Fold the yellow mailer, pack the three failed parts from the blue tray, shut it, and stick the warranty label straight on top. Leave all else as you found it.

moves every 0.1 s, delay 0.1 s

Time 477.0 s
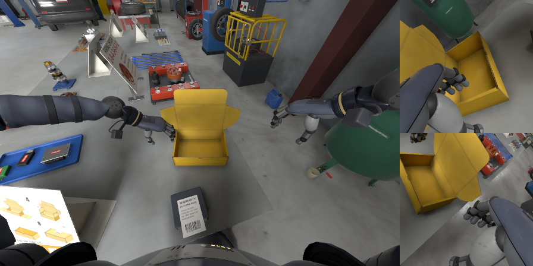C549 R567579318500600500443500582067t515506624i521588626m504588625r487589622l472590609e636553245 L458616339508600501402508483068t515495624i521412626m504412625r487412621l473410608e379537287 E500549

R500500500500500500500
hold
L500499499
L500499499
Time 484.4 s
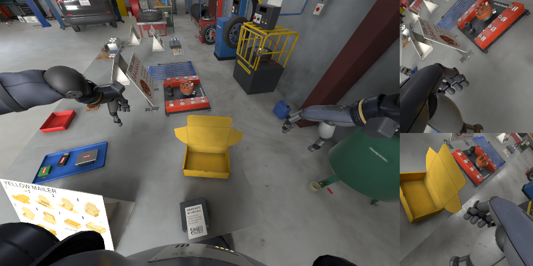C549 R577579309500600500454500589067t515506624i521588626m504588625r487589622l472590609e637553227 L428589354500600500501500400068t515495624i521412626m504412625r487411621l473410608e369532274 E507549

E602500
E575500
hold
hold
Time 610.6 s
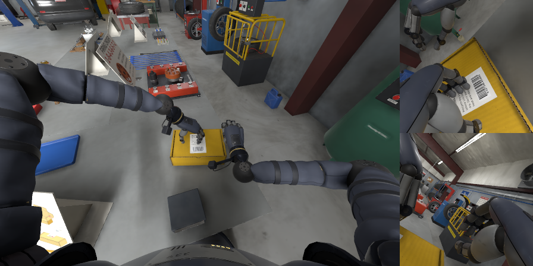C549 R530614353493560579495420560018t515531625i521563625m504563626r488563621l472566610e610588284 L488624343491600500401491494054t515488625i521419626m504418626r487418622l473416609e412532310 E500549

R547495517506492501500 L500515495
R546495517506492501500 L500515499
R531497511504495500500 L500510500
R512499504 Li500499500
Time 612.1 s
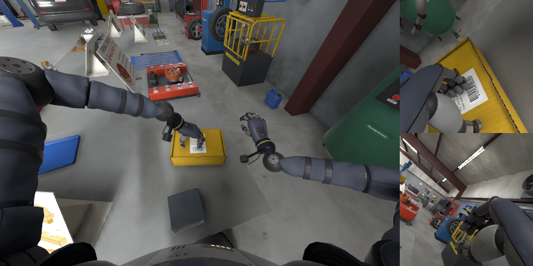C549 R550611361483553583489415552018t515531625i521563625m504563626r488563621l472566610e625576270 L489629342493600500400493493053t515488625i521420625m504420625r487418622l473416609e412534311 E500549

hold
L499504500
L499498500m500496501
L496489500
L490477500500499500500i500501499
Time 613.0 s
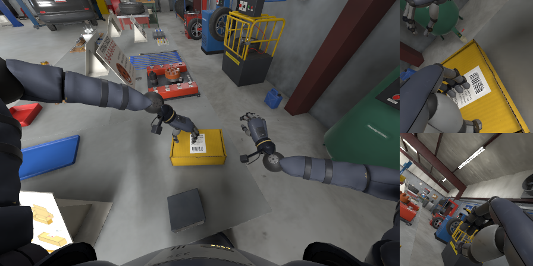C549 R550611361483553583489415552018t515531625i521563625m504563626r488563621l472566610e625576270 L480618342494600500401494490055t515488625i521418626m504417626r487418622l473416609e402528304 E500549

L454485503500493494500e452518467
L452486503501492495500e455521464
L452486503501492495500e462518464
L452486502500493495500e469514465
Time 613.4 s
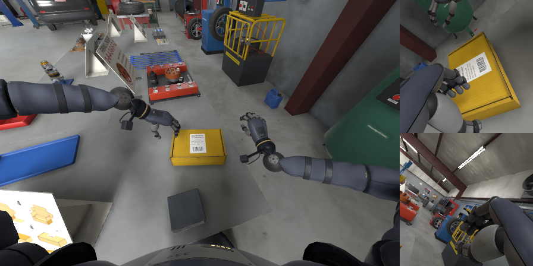C549 R550611361483553583489415552018t515531625i521563625m504563626r488563621l472566610e625576269 L461611343502600502402503480054t515488625i521418626m504419625r487418622l473416609e382534290 E500549

L460488502500494496500e478508471
L479494502
L495499501500499499500
L502500501500500500500
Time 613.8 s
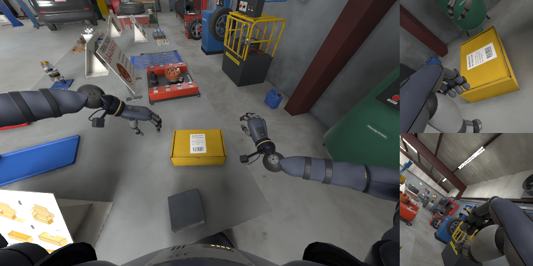C549 R550611361483553583489415552018t515531625i521563625m504563626r488563621l472566610e625576270 L445606344508600503405509472054t515488625i521418626m504419625r487418622l473416609e373538279 E500549

hold
Rt500494500i500506501m500506500r500506500l500506500
Rt500485500i500514501m500515500r500515500l500515500
Rt500482500i500517501m500517500r500514501l500516500
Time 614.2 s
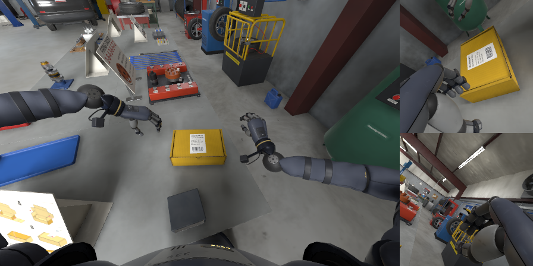C549 R550611361483553583489415552019t515530625i521564625m504564626r488564621l472567610e625576270 L445606344508600502405509472054t515488625i521418626m504419625r487418622l473416609e372538279 E500549

Ri500512500r500513500l500512499 L500500500
hold
hold
hold
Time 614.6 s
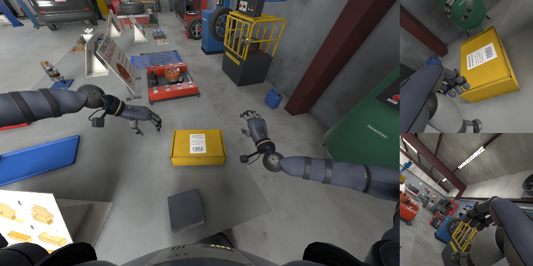C549 R550611361483553583489415552053t515513625i521581626m504581626r488581622l472583609e625576270 L445606344508600502405509472054t515488625i521418626m504419625r487418622l473416609e372538278 E500549

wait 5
R500500499
R501500498
hold
hold
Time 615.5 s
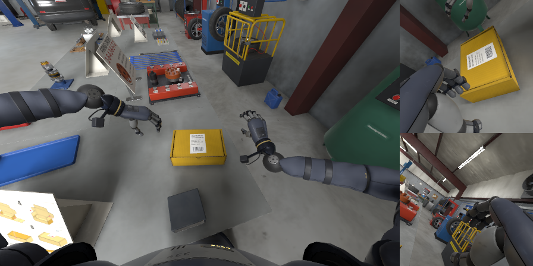C549 R550611360483553583489415552054t515512625i521581626m504581626r488582621l472584609e625576269 L445606344508600503405509472054t515488625i521418626m504419625r487418622l473416609e372538278 E500549

hold
hold
hold
hold
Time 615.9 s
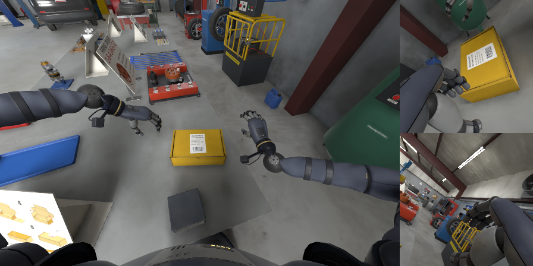C549 R550611360483553583489415552054t515512625i521581626m504581626r488582621l472584609e625576269 L445606344508600503405509472054t515488625i521418626m504419625r487418622l473416609e372538278 E500549

hold
hold
hold
hold
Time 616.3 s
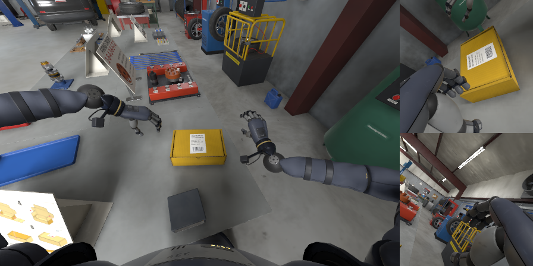C549 R550611360483553583489415552054t515512625i521581626m504581626r488582621l472584609e625576269 L445606344508600503405509472054t515488625i521418626m504419625r487418622l473416609e372538279 E500549

done
